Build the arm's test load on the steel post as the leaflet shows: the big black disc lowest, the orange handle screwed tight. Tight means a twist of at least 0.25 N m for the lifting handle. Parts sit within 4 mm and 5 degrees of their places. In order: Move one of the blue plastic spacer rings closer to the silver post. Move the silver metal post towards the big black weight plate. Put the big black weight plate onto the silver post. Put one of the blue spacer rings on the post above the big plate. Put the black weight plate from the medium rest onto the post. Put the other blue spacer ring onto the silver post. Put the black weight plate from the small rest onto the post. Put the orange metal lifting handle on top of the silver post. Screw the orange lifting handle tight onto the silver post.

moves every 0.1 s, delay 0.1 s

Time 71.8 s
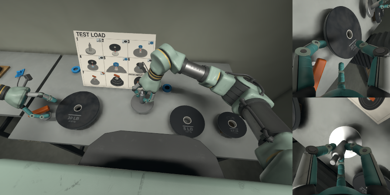C556 R494633340468595499595532502023t500477644i516509646m484509646e576591313 L387636331574567503567426503084t500550647i543475646m457475647e361585261 E505556

R481507490500496500500e479505502
R491508494e487506500
R497508496e493506498
R500507498e496505498
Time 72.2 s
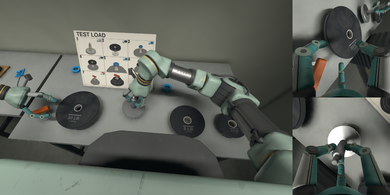C556 R485639337469595497595531508023t500477644i515509646m484509646e569594313 L388636331574567503567426503084t500550647i543475646m457475647e362585261 E505556

R501505499e497504498
R501504499e498503499
R502502498e498503499
R502499498e498501500
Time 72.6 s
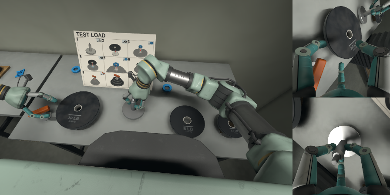C556 R484642337469595497595531508023t500477644i515509646m484509646e568596312 L387636331574567503567426503084t500550647i543475646m457475647e361585261 E505556

Re498501500
hold
hold
Rt500518491i472485480m527486482
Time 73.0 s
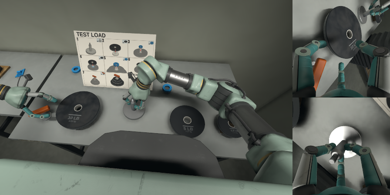C556 R485643337469595498595531508023t500476644i515508646m484508645e568596312 L387636331574567503567426503084t500550647i543475646m457475647e361585261 E505556

hold
R501500499t500509496i485492492m514492492
Rt500499500i499500500m500499500
Rt500499500i501501500m499501500
Rt500498500i502501500m498502500
Rt500497500i503502500m498502500
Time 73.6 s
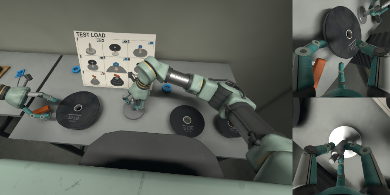C556 R484643337469595498595531508028t500473645i517509646m482509646e568597313 L387636332574567503567426503084t500550647i543475646m457475647e361585262 E505556

Rt500491500i511506500m490507500
Rt500482501i520512500m482511500
Rt500476501i524514500m477514500
Rt500484501
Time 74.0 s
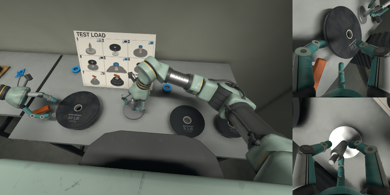C556 R484643337469595497595531508064t500456646i534519647m467519646e568597312 L387636332574567503567426503084t500550647i543475646m457475647e361585262 E505556

Rt500494500m490506500
hold
Rt500501500
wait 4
R501498499
hold
R501496499
R501493498
